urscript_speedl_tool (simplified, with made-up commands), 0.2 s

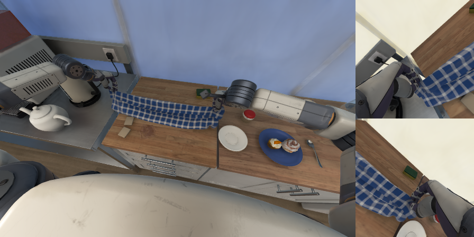R 185 449 362, 1 100 -1, 11 1 99, 0, tips 17 42 122, 24 57 125, 8 56 125, -10 43 56, -22 42 51. L -358 452 499, 0 100 -2, -28 -2 -96, 0, tips 17 -46 121, 25 -57 125, 8 -54 124, -10 -43 56, -22 -42 51. Base. Camera 590, 0 83 56, 100 0 0

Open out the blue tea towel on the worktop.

right: speedl(in_tool([-0.018, 0.124, 0.115, -0.02, 0.01, -0.20]), a=5)
right: rq_move(255)
right: set_thumb([0.000, 0.000, 0.000])
right: set_index([0.000, 0.000, 0.000])
right: set_middle([0.000, 0.000, 0.000])
right: set_ring([0.000, 0.000, 0.000])
right: set_little([0.000, 0.000, 0.000])
left: speedl(in_tool([-0.009, -0.131, 0.114, 0.00, 0.00, 0.00]), a=5)
left: rq_move(255)
left: set_thumb([0.000, 0.000, 0.000])
left: set_index([0.000, 0.000, 0.000])
left: set_middle([0.000, 0.000, 0.000])
left: set_ring([0.000, 0.000, 0.000])
left: set_little([0.000, 0.000, 0.000])
set_base([0.000, 0.000, 0.00])
